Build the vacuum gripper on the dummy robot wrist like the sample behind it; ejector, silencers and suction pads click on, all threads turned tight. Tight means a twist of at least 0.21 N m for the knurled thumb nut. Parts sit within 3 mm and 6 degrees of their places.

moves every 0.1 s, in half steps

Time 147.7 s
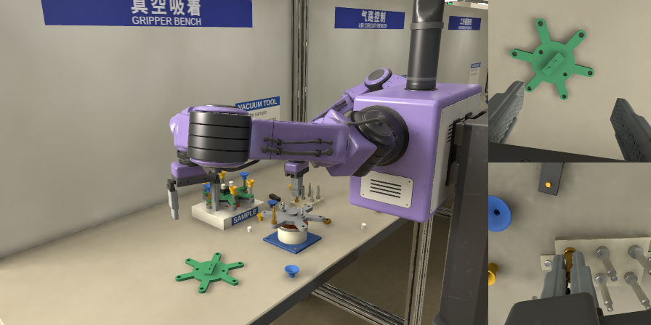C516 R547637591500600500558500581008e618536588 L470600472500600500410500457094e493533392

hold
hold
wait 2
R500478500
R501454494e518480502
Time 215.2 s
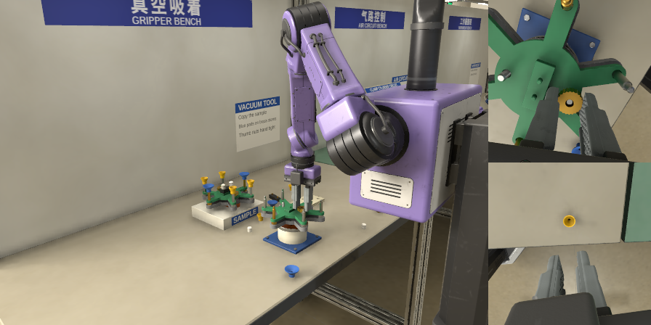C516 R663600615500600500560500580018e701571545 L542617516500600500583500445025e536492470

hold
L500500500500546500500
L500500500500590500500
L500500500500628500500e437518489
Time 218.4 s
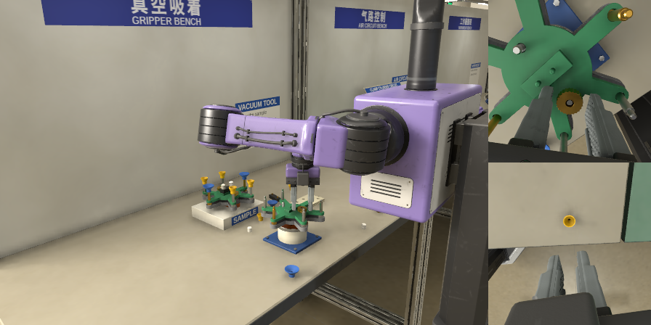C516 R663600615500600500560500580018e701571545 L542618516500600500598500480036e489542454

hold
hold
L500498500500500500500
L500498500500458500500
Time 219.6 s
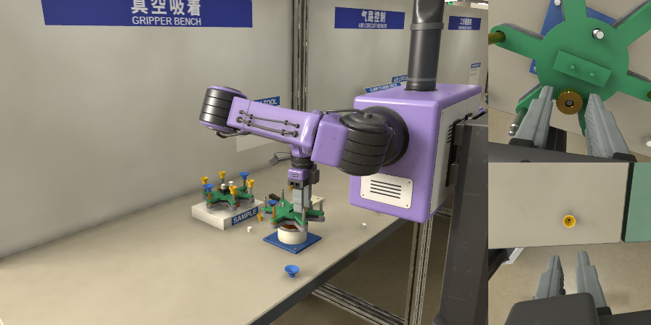C516 R663600615500600500560500580018e701571545 L542618516500600500547500588036e491533456

L500500500500354500500e514456509
L498500500500354500500
L500500500500354500500e518456510
L500500500500354500500
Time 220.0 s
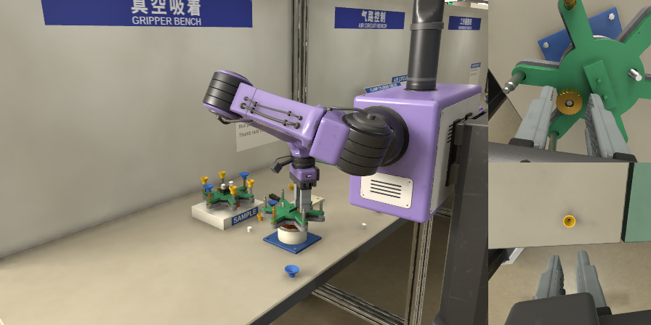C516 R663600615500600500560500580018e701571545 L542618516500600500469500595036e494526458

L500500500500352500500e524454513
L498500500500352500500
L500498498500352500500e528452512
L500498498500354500500
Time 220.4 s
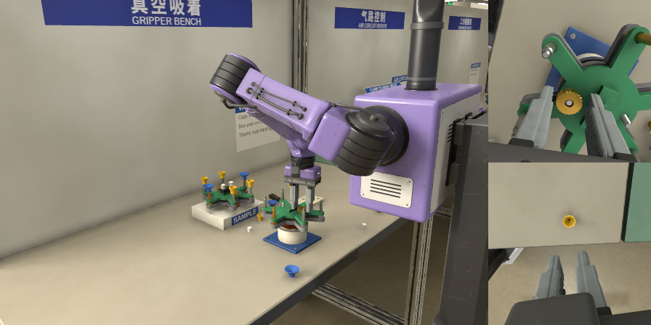C516 R663600615500600500560500580018e701571545 L542618516500600500410500543036e498518460

L500500498500354500500
L500500500500354500500e541448517
L500500500500354500500
L500498500500354500500e548452516
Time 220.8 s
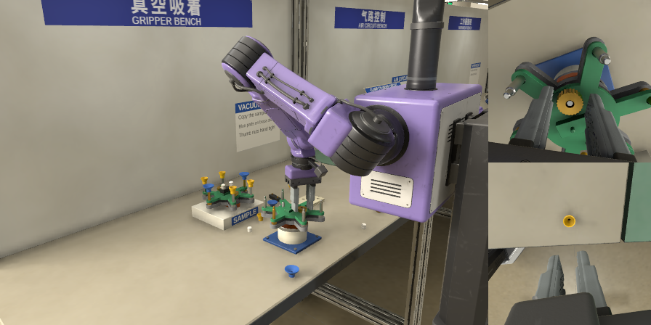C516 R663600615500600500560500580018e701571545 L542618516500600500406500465036e505510463

L498500500500354500500
L498500500500354500500
L498500500500354500500e566452518
L500498500500354500500
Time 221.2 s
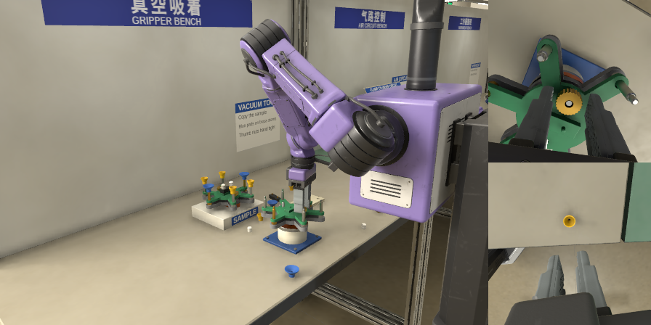C516 R663600615500600500560500580018e701571545 L542618516500600500460500408036e515502466

L500498500500354500500e568460516
L500500500502354500500
L498500500502354500500e572468517
L498500500500354500500
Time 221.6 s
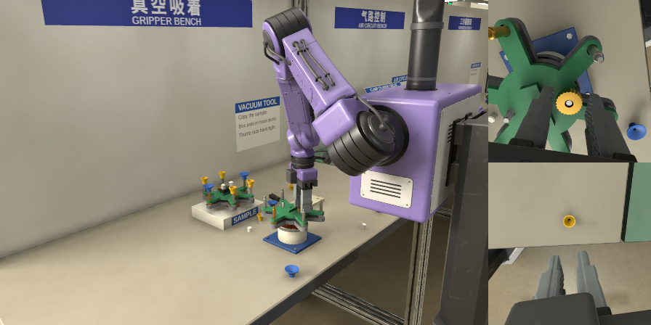C516 R663600615500600500560500580018e701571545 L542618516500600500539500408036e526495469

L500500500500360500500
L500500502500398500500
hold
L498500500500478500500
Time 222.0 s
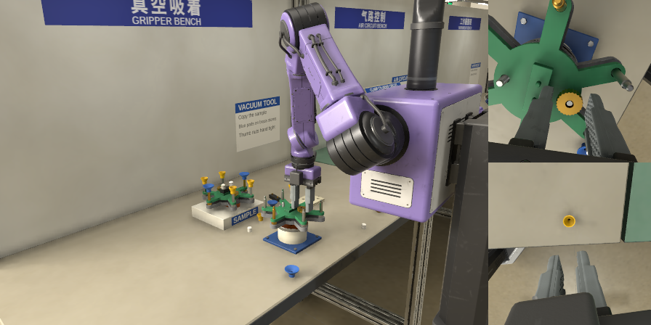C516 R663600615500600500560500580018e701571545 L542618516500600500581500441036e535493471

L498500498500494500486
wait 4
L500500500500500500495
hold
hold
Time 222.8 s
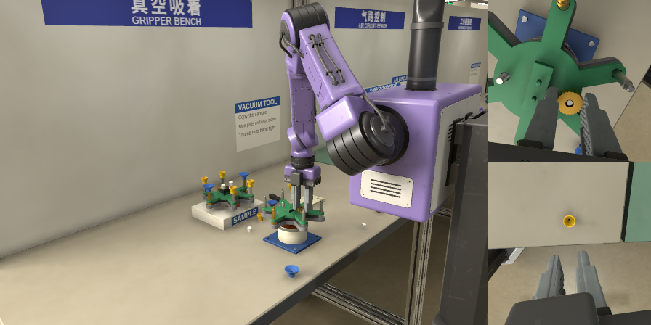C516 R663600615500600500560500580018e701571545 L542618516500600500582500442027e536492471

L500500500500546500500e471508492
L500500500500590500500
L500500500500628500500
L500500500500642498500e422526482
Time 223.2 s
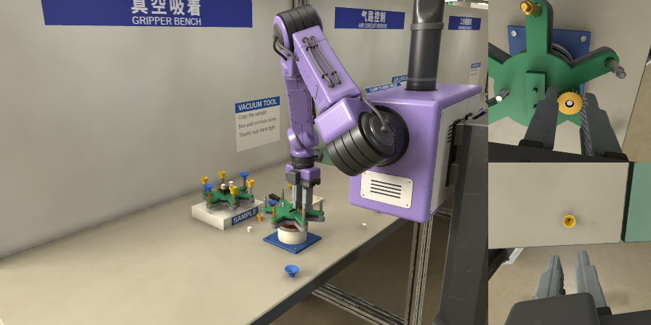C516 R663600615500600500560500580018e701571545 L542618516500600500555500417027e531494470

L500500500500646498500
L500500500500646498500e414540480
L500500500500646500500
L500500500500646500500e421550480
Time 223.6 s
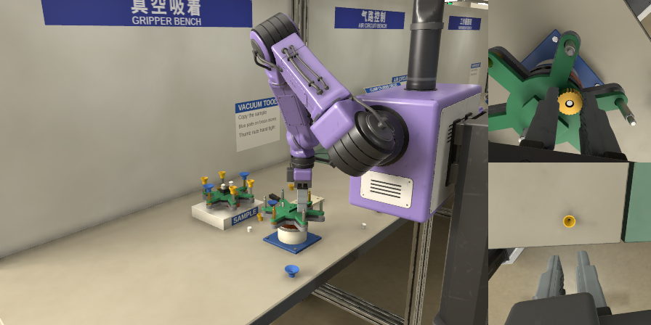C516 R663600615500600500560500580018e701571545 L542618516500600500478500402025e518499467

L500500500500646500500
L500500500500646500500e429556477
L500500500500646500500
L500500500500646498500e441558480
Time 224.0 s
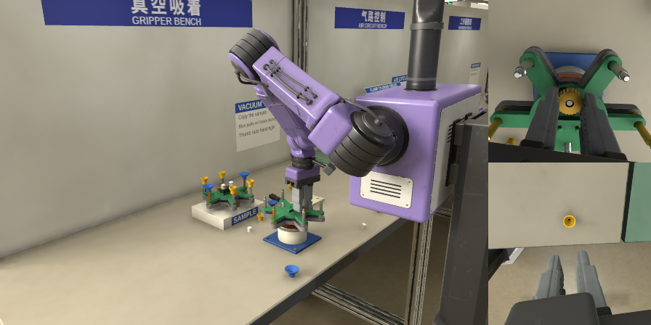C516 R663600615500600500560500580018e701571545 L542618516499600500415500448025e507507464

L500500500498648498500
L500500500498648500500e451558482
L500500500500648500500
L500500500500646500500e461556482
